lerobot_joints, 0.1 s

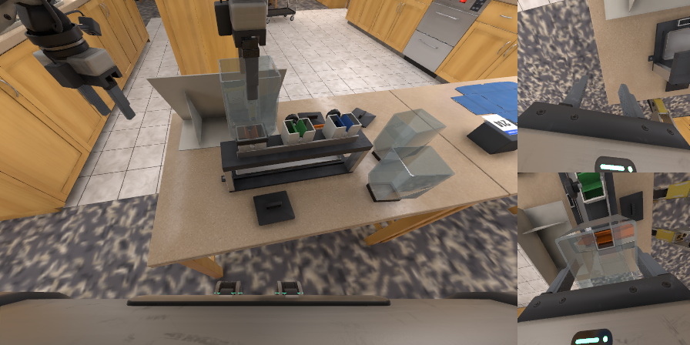R joints 120 3 -109 68 -55 88 139, 471 22 1118, 0 0 -100, -98 -18 1, 96. L joints 85 59 -69 94 -91 107 21, 459 329 1051, 0 0 -100, -22 -98 0, 56. Torso joints 430. Base. Head 0 54. Camera 113 0 1293, 58 0 -81, 0 -100 0
{"right_j1.pos": 120.4, "right_j2.pos": 2.6, "right_j3.pos": -108.7, "right_j4.pos": 67.9, "right_j5.pos": -55.5, "right_j6.pos": 87.7, "right_j7.pos": 138.8, "right_grip.pos": 87, "left_j1.pos": 85.2, "left_j2.pos": 59.0, "left_j3.pos": -69.0, "left_j4.pos": 93.8, "left_j5.pos": -91.4, "left_j6.pos": 106.8, "left_j7.pos": 21.3, "left_grip.pos": 51, "t1.pos": 429.7, "forward.pos": 0.0, "left.pos": 0.0, "turn_left.pos": 0.0, "pan.pos": 0.0, "tilt.pos": 54.4}

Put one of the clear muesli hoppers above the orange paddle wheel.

{"right_j1.pos": 120.3, "right_j2.pos": 2.6, "right_j3.pos": -108.8, "right_j4.pos": 67.9, "right_j5.pos": -55.5, "right_j6.pos": 87.6, "right_j7.pos": 138.9, "right_grip.pos": 100, "left_j1.pos": 85.2, "left_j2.pos": 59.0, "left_j3.pos": -69.0, "left_j4.pos": 93.7, "left_j5.pos": -91.4, "left_j6.pos": 106.8, "left_j7.pos": 21.3, "left_grip.pos": 51, "t1.pos": 429.6, "forward.pos": 0.0, "left.pos": 0.0, "turn_left.pos": 0.0, "pan.pos": 0.0, "tilt.pos": 54.4}
